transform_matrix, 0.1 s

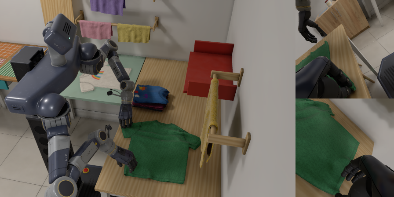R 344 -152 863, 0 1 -100, 100 9 0, 36, tips 15 21 125, 21 73 125, 4 72 125, -12 73 122, -28 75 109. L 257 142 825, 1 -8 -100, -8 99 -8, 0, tips 14 -39 125, 22 -48 125, 6 -49 125, -13 -47 122, -28 -49 109. Base. Camera 591 -945 1982, -13 75 -64, 99 17 0
right matrix: -0.089 0.996 -0.002 0.344 0.996 0.089 0.006 -0.152 0.006 -0.001 -1.000 0.863; gripper: 0.036; thumb: 0.015 0.021 0.125; index: 0.021 0.073 0.125; middle: 0.004 0.072 0.125; ring: -0.012 0.073 0.122; little: -0.028 0.075 0.109
left matrix: -0.997 -0.082 0.007 0.257 -0.083 0.994 -0.075 0.142 0.000 -0.075 -0.997 0.825; gripper: 0.000; thumb: 0.014 -0.039 0.125; index: 0.022 -0.048 0.125; middle: 0.006 -0.049 0.125; ring: -0.013 -0.047 0.122; little: -0.028 -0.049 0.109
base: 0.000 0.000 0.000

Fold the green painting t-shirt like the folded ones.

right matrix: -0.089 0.996 -0.002 0.344 0.996 0.089 0.006 -0.152 0.006 -0.001 -1.000 0.858; thumb: 0.015 0.021 0.124; ring: -0.013 0.073 0.122
left matrix: -0.997 -0.083 0.006 0.257 -0.083 0.994 -0.076 0.142 0.000 -0.076 -0.997 0.825; thumb: 0.019 -0.074 0.106; index: 0.019 -0.029 0.116; middle: 0.005 -0.039 0.120
